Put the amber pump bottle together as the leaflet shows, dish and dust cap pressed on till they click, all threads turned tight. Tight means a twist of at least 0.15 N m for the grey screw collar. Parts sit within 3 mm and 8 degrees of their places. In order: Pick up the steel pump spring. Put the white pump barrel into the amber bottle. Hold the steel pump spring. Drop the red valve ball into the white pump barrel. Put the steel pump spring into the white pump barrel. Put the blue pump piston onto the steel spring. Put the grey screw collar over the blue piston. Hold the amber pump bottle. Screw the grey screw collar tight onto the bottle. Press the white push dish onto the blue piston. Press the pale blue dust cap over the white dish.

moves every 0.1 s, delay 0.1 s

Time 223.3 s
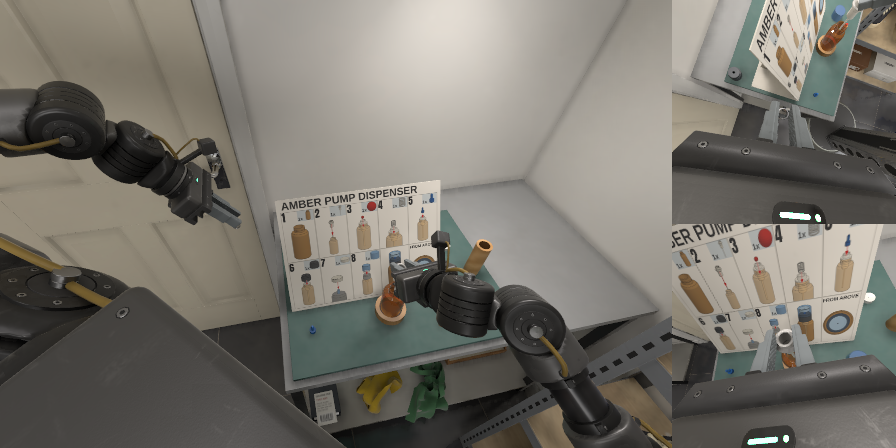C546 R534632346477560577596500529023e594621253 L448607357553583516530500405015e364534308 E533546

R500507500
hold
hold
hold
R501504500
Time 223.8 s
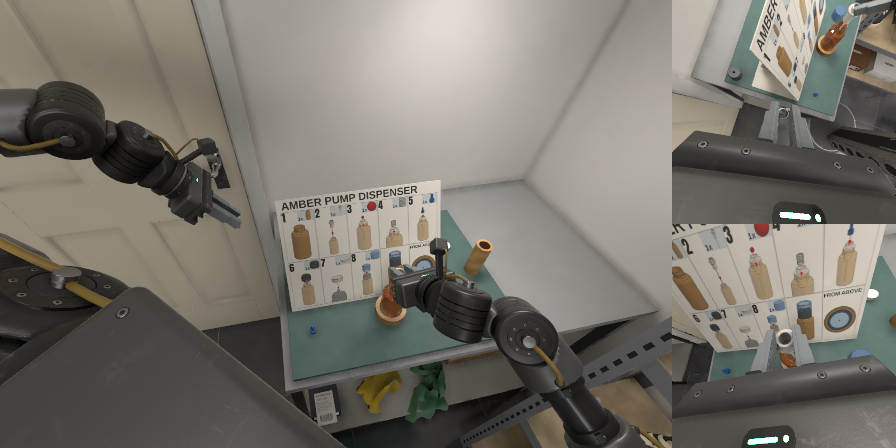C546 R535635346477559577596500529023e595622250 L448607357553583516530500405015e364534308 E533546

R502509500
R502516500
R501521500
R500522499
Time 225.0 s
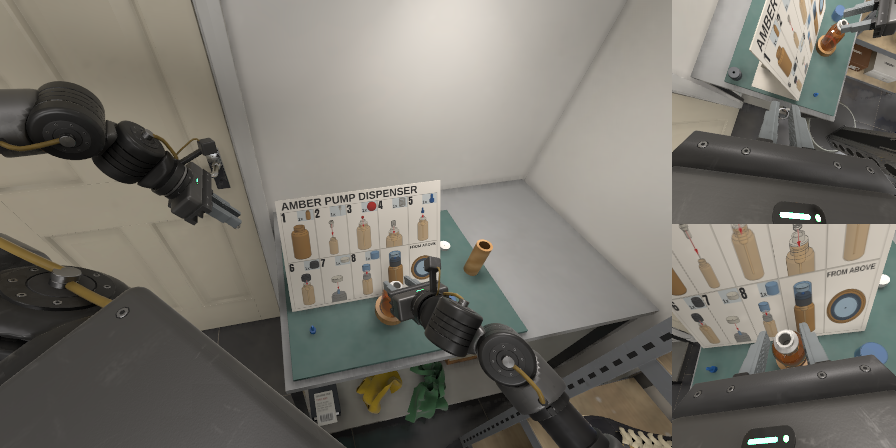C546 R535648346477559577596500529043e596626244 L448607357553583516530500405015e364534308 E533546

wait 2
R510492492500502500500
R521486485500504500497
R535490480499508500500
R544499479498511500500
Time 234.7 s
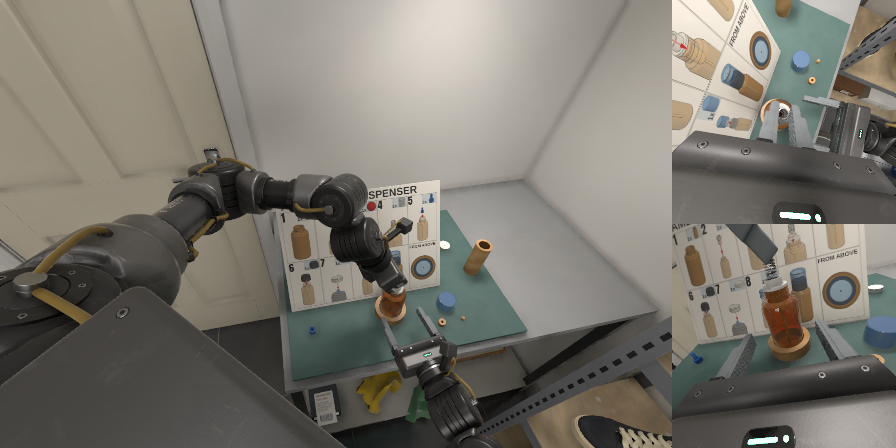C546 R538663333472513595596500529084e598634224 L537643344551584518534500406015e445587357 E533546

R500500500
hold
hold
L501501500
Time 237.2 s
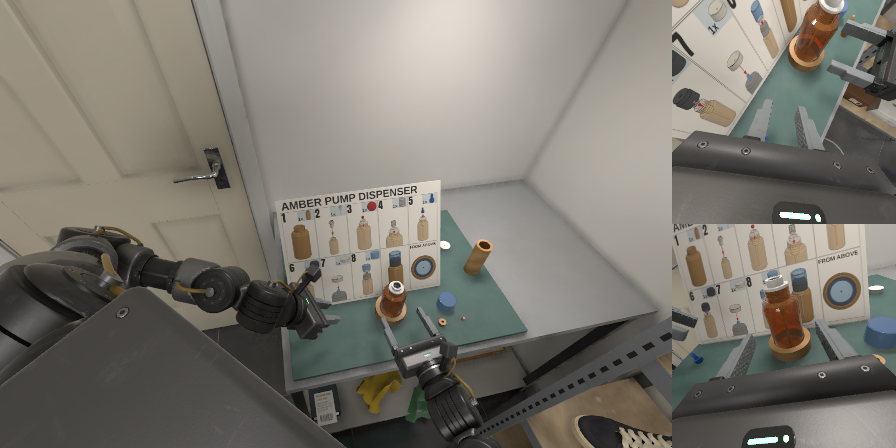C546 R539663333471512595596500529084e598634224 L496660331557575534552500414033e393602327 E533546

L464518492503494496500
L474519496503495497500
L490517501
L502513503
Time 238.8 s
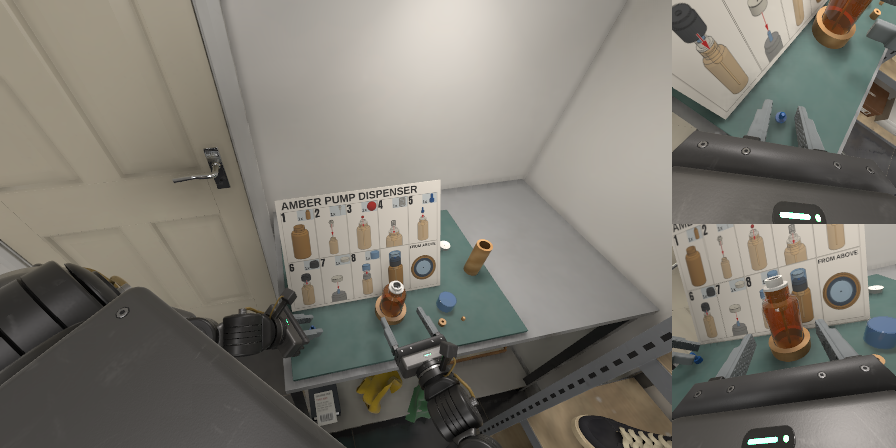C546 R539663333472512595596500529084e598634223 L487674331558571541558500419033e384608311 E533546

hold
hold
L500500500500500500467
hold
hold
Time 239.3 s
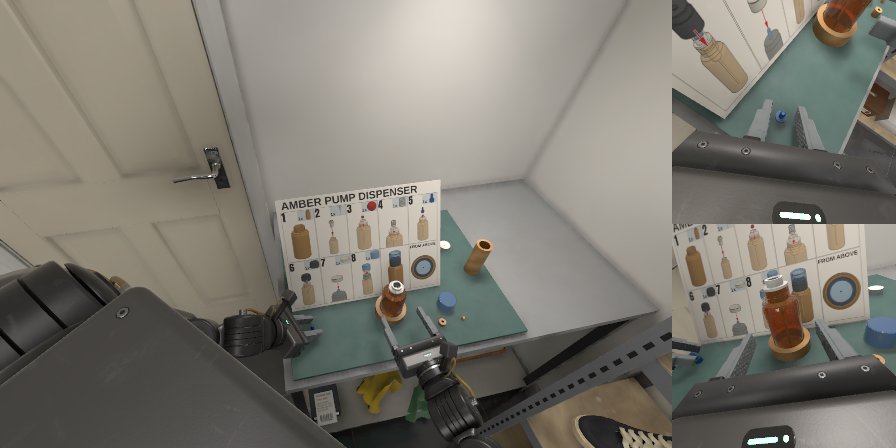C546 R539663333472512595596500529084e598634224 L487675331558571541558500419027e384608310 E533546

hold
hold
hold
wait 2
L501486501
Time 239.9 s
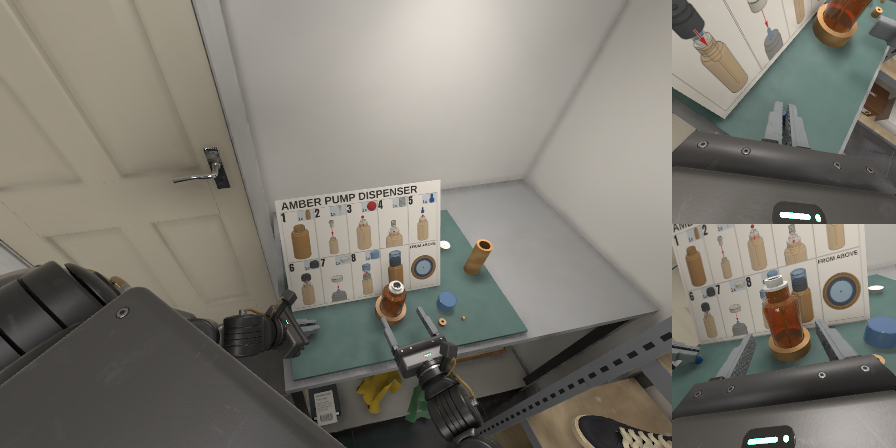C546 R539663333472512595596500529084e598634224 L487675331558571541558500419006e384608310 E533546

L504471504
L513463511
L522463519500499500500
L528462523500498500500
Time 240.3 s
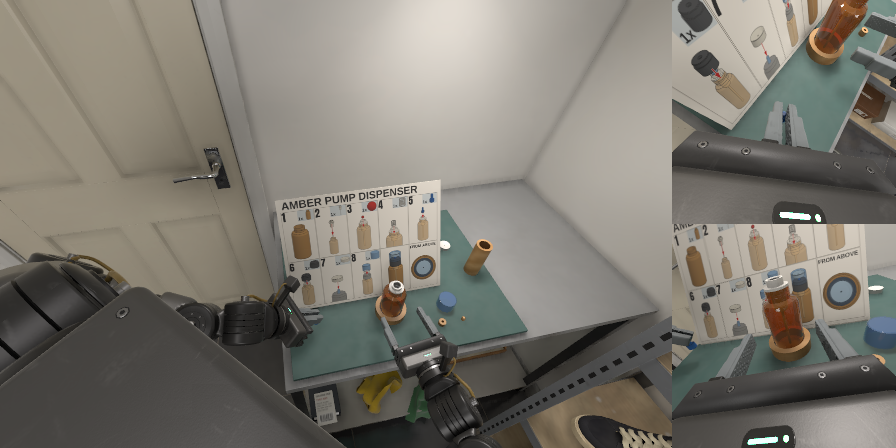C546 R539663334472512595596500529084e599634224 L491664334558570541558500419006e384605315 E533546

L529462524
L527464522499499500500
L524467520499498500500
L527471517
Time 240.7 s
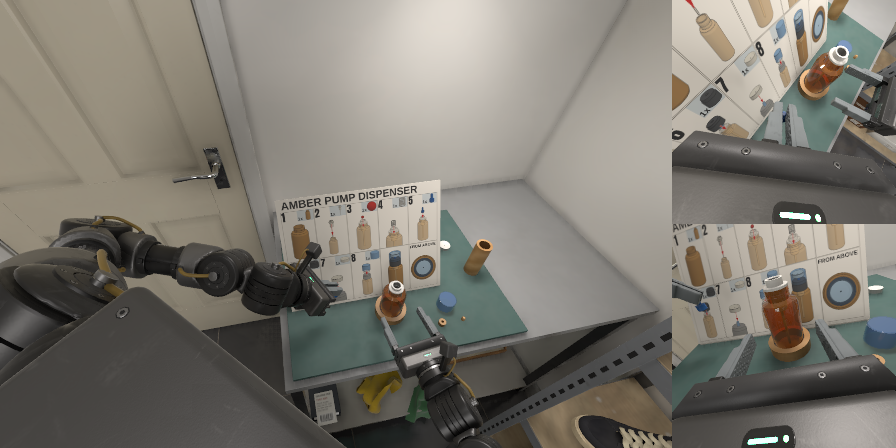C546 R539663333472512595596500529084e598634223 L502648343557570543561500420006e394599331 E533546

L532475513500498501500
L538483507
L545490502500498501500
L549497496499498501500
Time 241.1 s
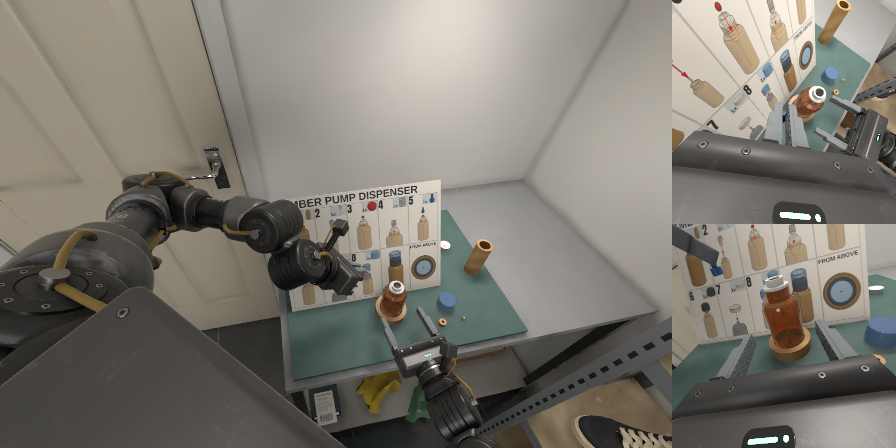C546 R539663333472512595596500529084e598634223 L516638348556570544562500422006e417590350 E533546

L550499492500498501500e592475521
L542504492500498501500e576473513
L529508495e547482503
L515510496e519497499
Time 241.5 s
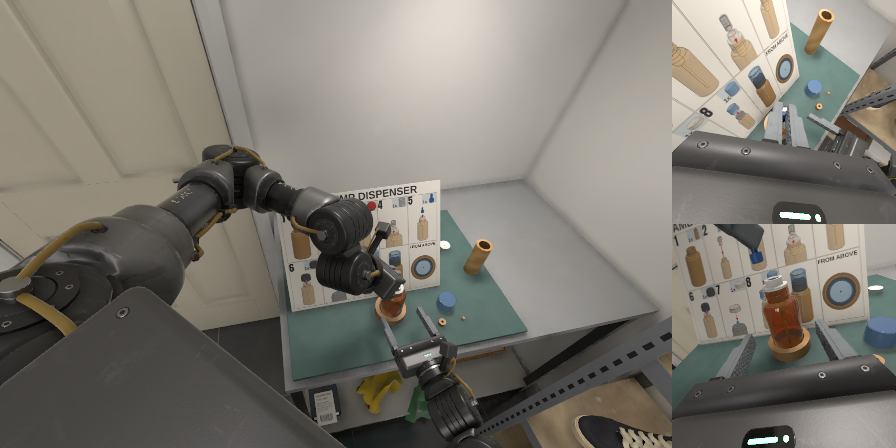C546 R538663333472512595596500529084e598634224 L534639346554570546565500424006e451581359 E533546

L504509498
L499506500
hold
hold
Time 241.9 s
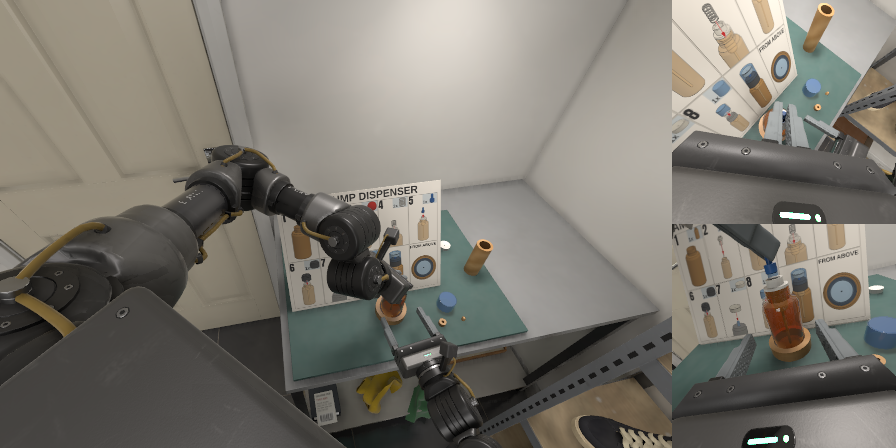C546 R539663333472512595596500529084e599634223 L537642345554571546565500424006e455581358 E533546

hold
L500500499
L500501499500499500500
L500502499
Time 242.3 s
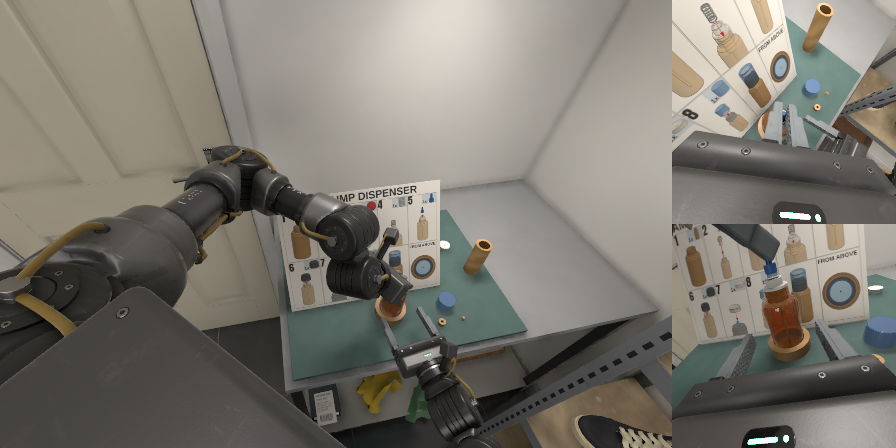C546 R539663333472512595596500529084e598634224 L537642345554571546565500424006e454582359 E533546

L500504500
L500505500
L500505500
L500505500
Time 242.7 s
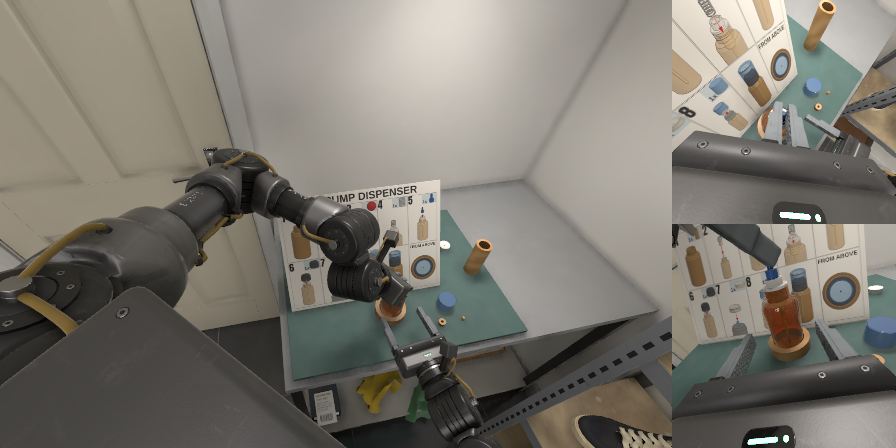C546 R539663333472512595596500529084e598634224 L537644345553571546565500424006e454583358 E533546

L499506500
L500504500500500500515
L500502499
hold
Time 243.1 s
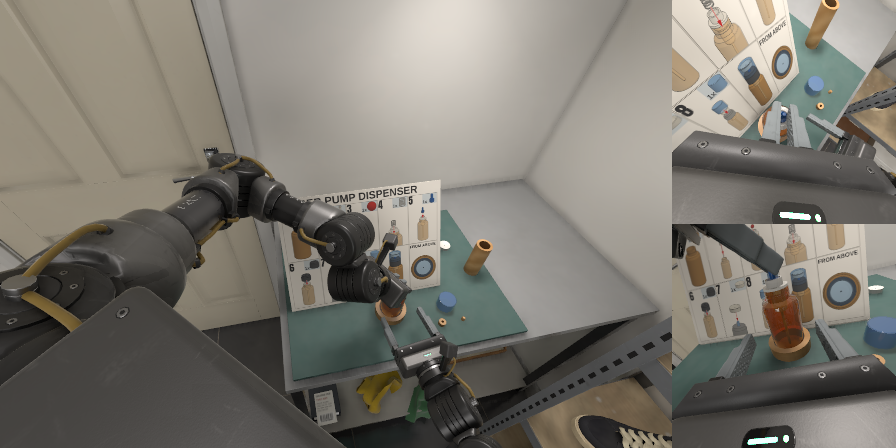C546 R539663333472512595596500529084e598634224 L537646345553571546565500424017e452585357 E533546

hold
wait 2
L498487498499500500507
L495473498499498500512e532465508
L489466507497493502500e543436510
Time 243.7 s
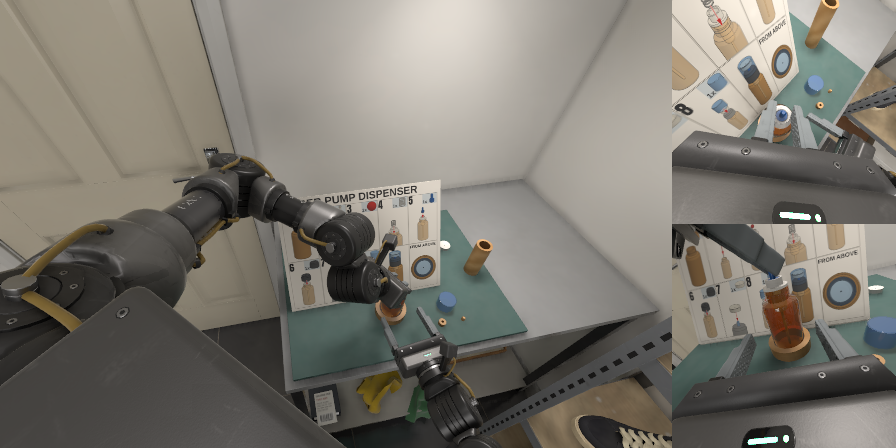C546 R539663333472512595596500529084e598634223 L537644344554571546565500424023e454584358 E533546

L481467518494486505504e537420508
L474467526492481507500e522414504
L470468529491478508504e508417500
Re501499501 L469470529490478508500e495424496
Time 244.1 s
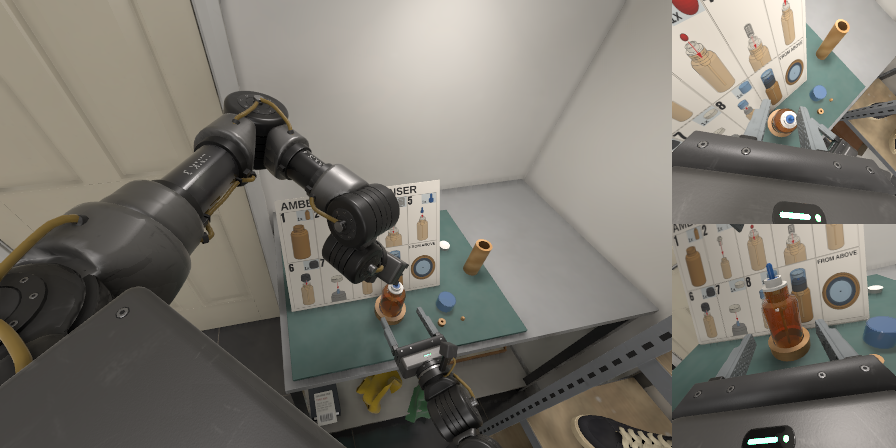C546 R538663333472512595596500529084e598634224 L529631350543577548577497436037e466555362 E533546

L469470528489478507504e485430492
L468470528489476506500e480436489
L467470528489475504503e474452490
L465473528489474503500e467470494
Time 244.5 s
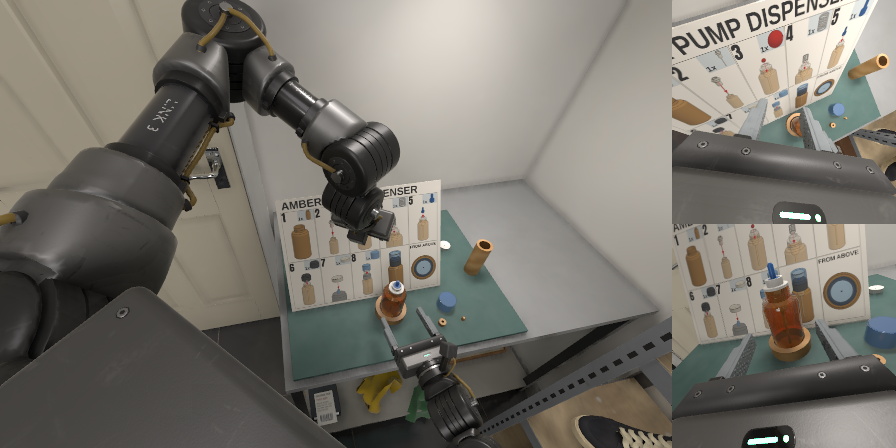C546 R539663333472512595596500529084e598634224 L517619361520587546593498464045e461527359 E533546

L463477529488473502504e465482496
L462478530489472500500
R500500500 L461479530489471499503
L461480529489470499500e472487493
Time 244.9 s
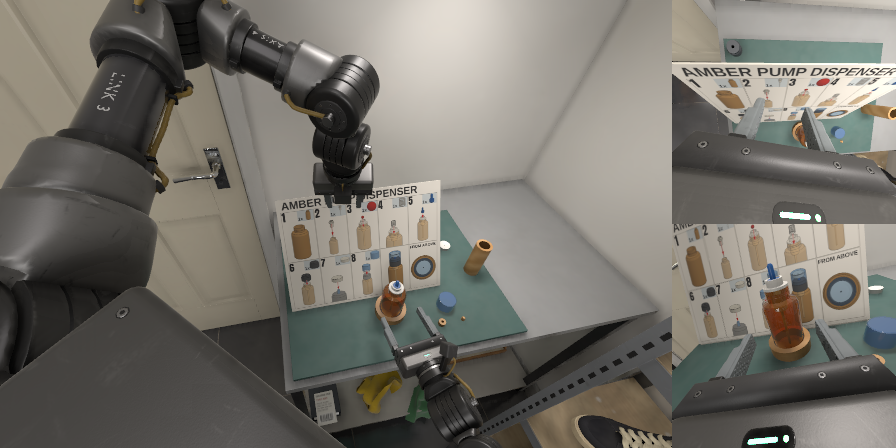C546 R539663333472512595596500529084e599634224 L502608373503594535600496502052e447517357 E533546

L462481529489470499503e478487493
L463486529491469498500e481496496
L464495529492469497504e484506500
L465505531493467497500
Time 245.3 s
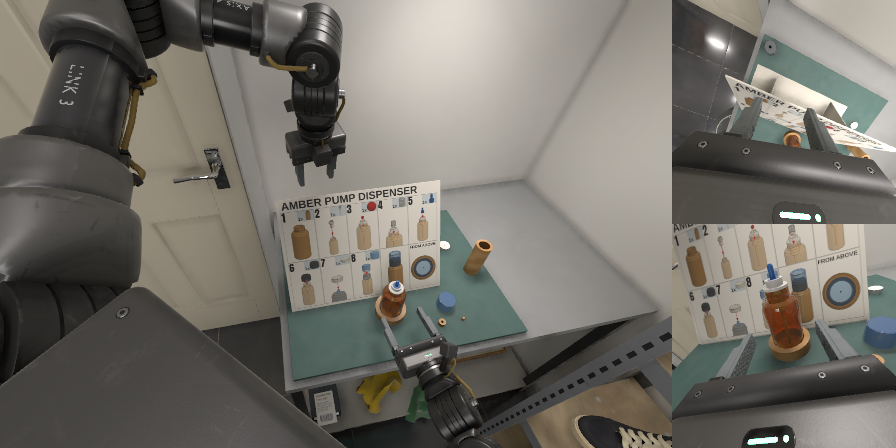C546 R539663333472512595596500529084e598634224 L486601385493598519589497545058e436514355 E533546

L466512532494465496503
L468521531496464496500
L470527529497465496500
L475533524498467496500
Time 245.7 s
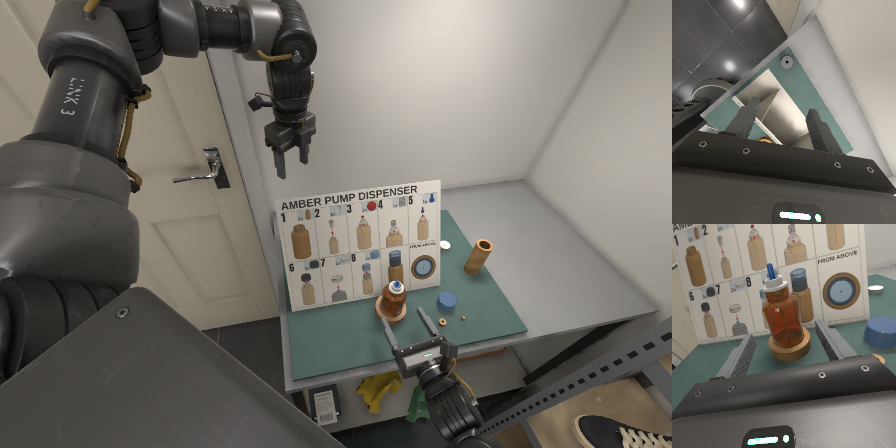C546 R539663333472512595596500529084e599634224 L472605398493600506556499583065e431521356 E533546

L481538519499469497504
L489544512500472498500
L495548506500474498500e500530506
L499552502500476498500e500531505
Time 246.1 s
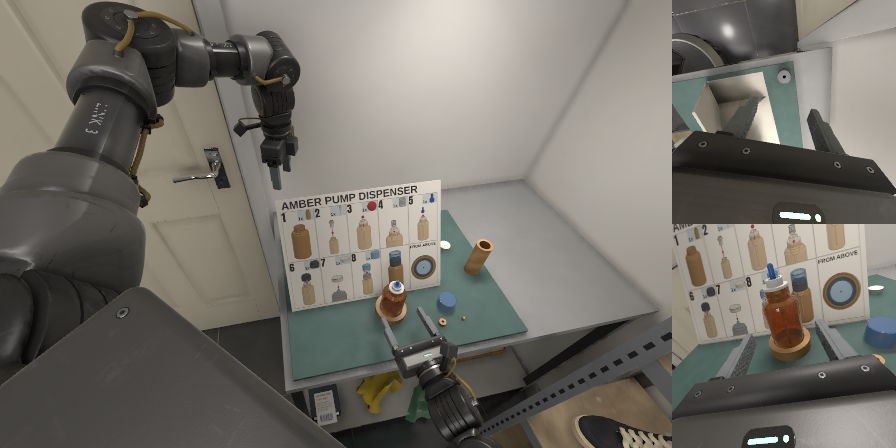C546 R539663333472512595596500529084e599634224 L463621406496600500514500599069e431533360 E533546

L501553500501477498500e501533504
L501556498501477499500e503536504
L501555498501478499503
L502550499501482498500
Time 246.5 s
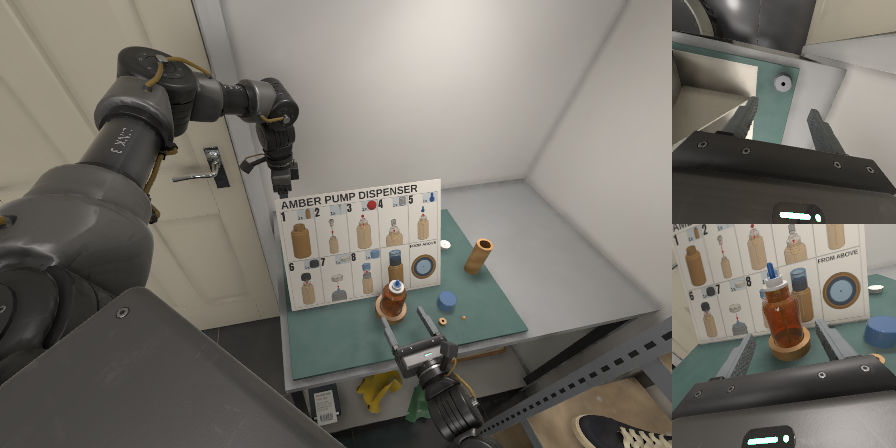C546 R539663333472512595596500529084e599634224 L463643407498600500479500598069e432547362 E533546

L501547499500487499500
L501538500500493499500
L501532499
L500522500
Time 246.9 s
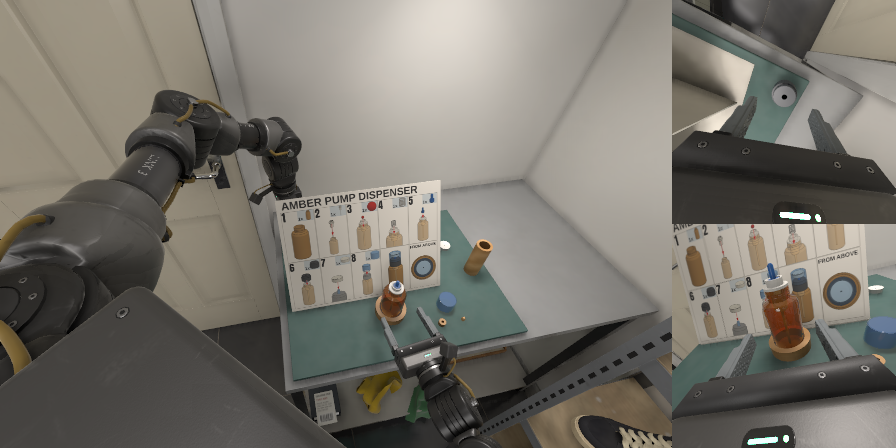C546 R539663333472512595596500529084e599634224 L463663406500600499460501592072e436561362 E533546

L500514500
L500507499
hold
hold
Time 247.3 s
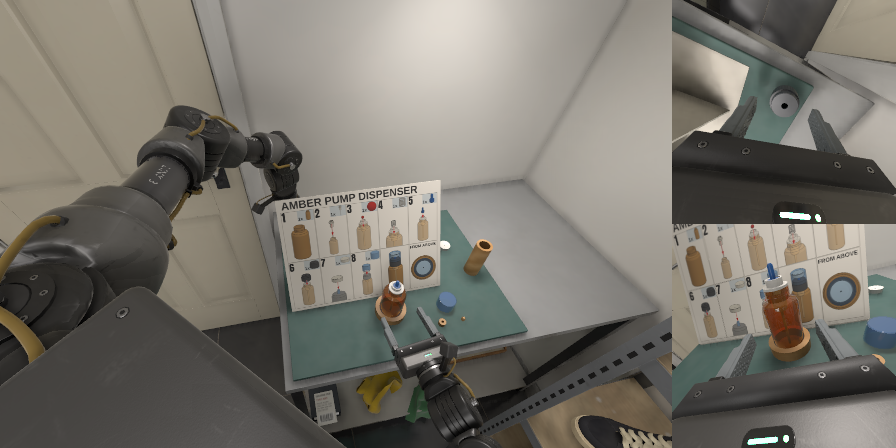C546 R539663333472512595596500529084e599634224 L463670406500600499460501591072e438566362 E533546

hold
L500504501
L500509501
L500516501
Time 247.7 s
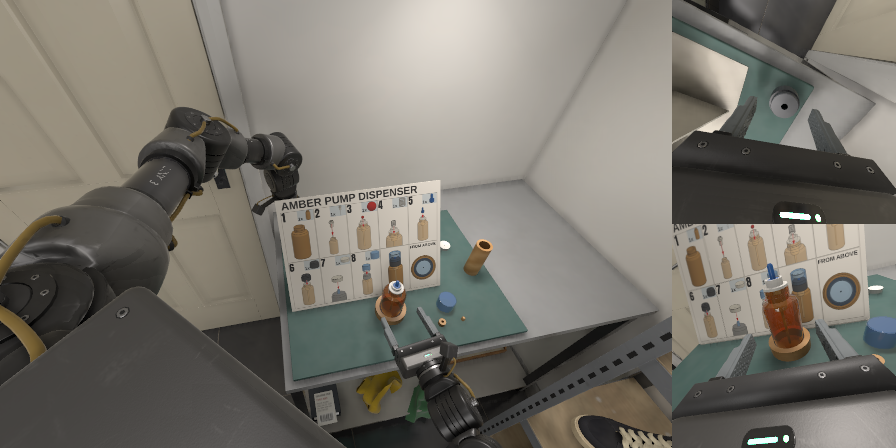C546 R539663333472512595596500529084e599634224 L463672407500600500460500591072e438567362 E533546

L500518501501500500500
L501515500
L500509500
hold
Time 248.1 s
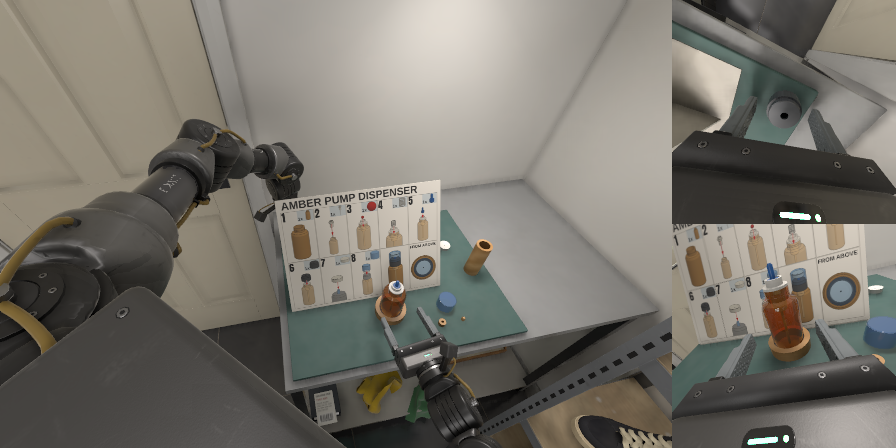C546 R539663333472512595596500529084e599634224 L464678407500600500460500592072e441572361 E533546

hold
hold
L500500500500500500462
hold
hold
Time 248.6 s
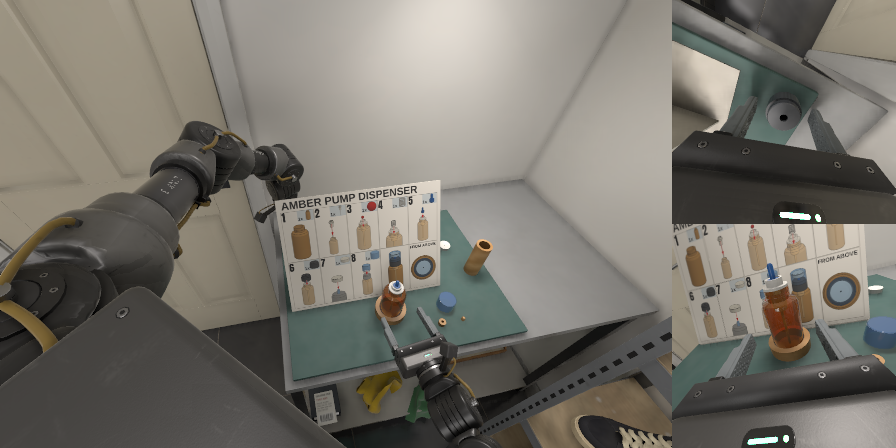C546 R539663333472512595596500529084e599634224 L463679407500600500460500591064e441573361 E533546

hold
hold
hold
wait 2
R499500503 L501487500
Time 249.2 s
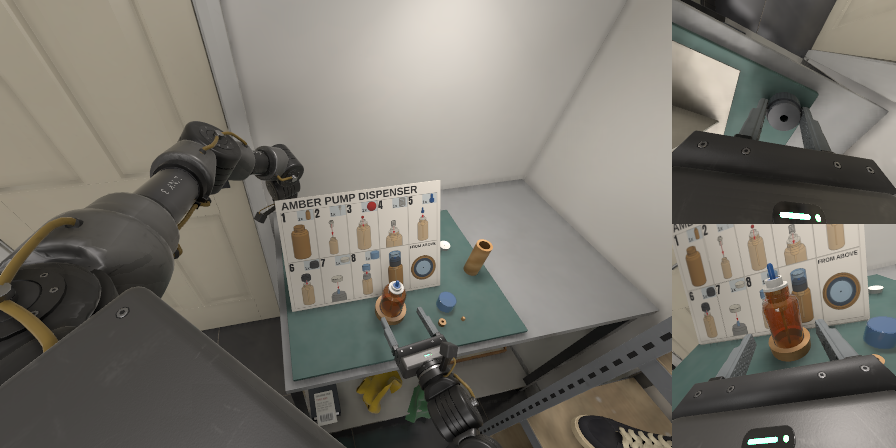C546 R539663333472512595596500529084e599634224 L463679407500600500460500592044e441573361 E533546

R498500508 L501473500e491477504
R495499516 L500459499
R493500521 L500451498
R493500522 L500447498
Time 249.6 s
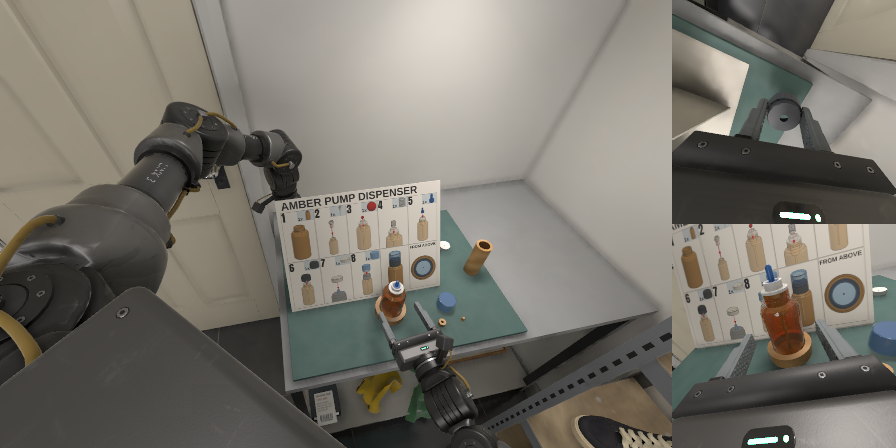C546 R537663338472512595596500529084e597634227 L464666407500600501460499591044e437565362 E533546

R494500520 L501445498
R496500517499501500500 L502446498
R496500514 L502445498e493465498
R497500510e494499508 L502444498
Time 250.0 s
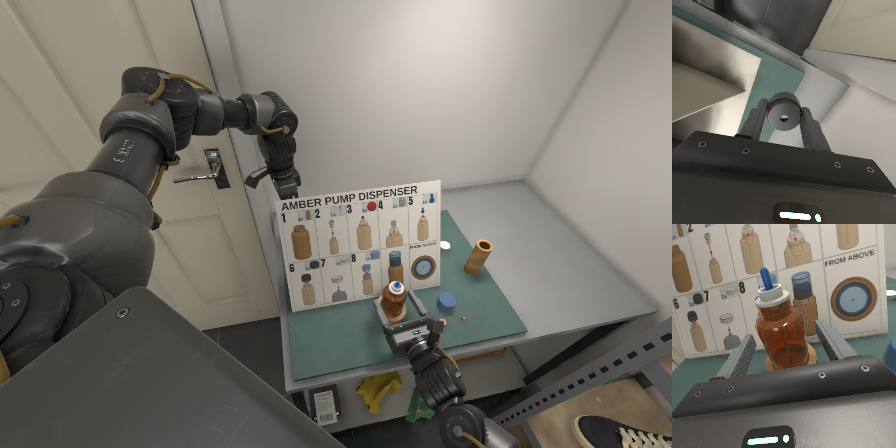C546 R535664346472512595596500528084e592633233 L464644406501600501460499592044e430551362 E533546

R499500505500500500482 L503446497
R499501502 L505450494
R500498501500500500470 L511450491e502467495
R500500500 L517456484e506463494
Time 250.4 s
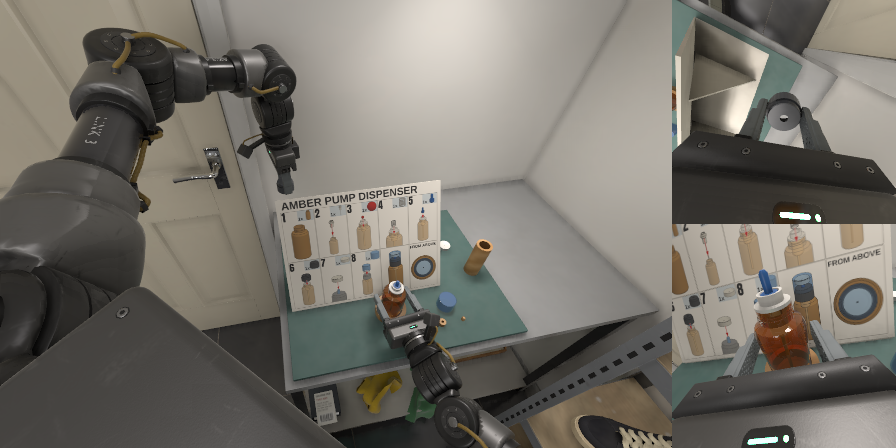C546 R534663349472513595596500528063e590633236 L466622404501600501460500592044e427538360 E533546

R501500500500500500491 L523460479e508464493
L528466474e510468493
L532471470e512474494
L535479468e515481496
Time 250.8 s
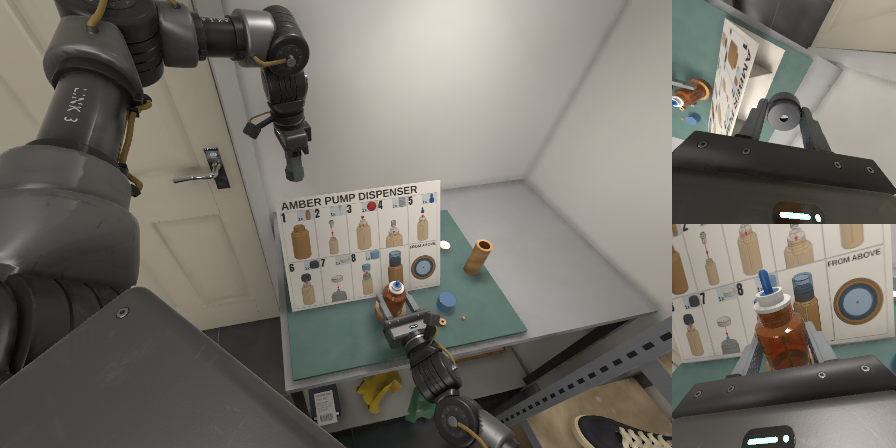C546 R534663349472513595596500528055e590633236 L476606395500600501460499592044e429524357 E533546

R500500499500500500493 L537486468e519481496
L539494467e522486498
L540500466e524495501
R500500500500500500504 L540506466e526501503
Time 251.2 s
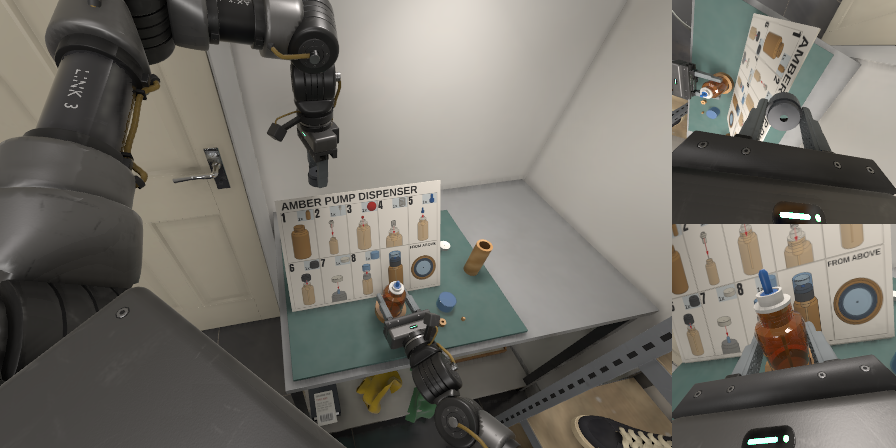C546 R534663348472513595596500528055e590633236 L491601382500600501460499592044e437516356 E533546

L539512467500499500500e529504503
L537519469500498500500e531509504
L536524469499498499500e532512504
L536527469499498499500
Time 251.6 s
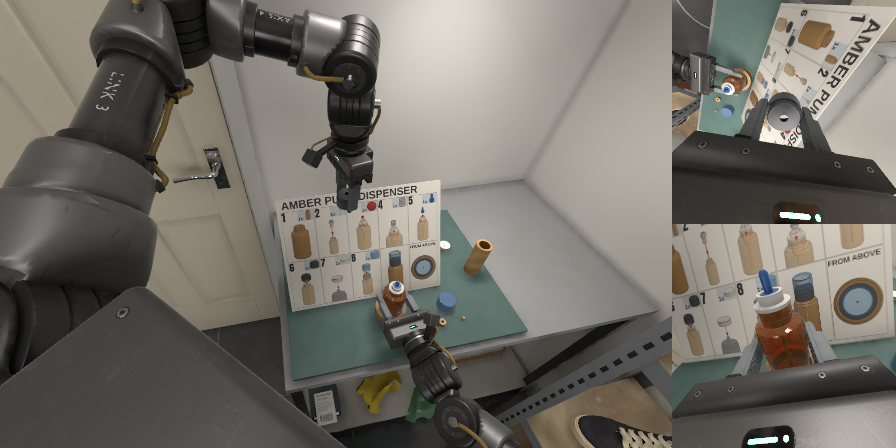C546 R534663349472513595596500528055e590633236 L507607368499600501458499591044e449517357 E533546

L534529470500498499500
L534530471500497500500
L533530471500497500500
L533531472500497499500
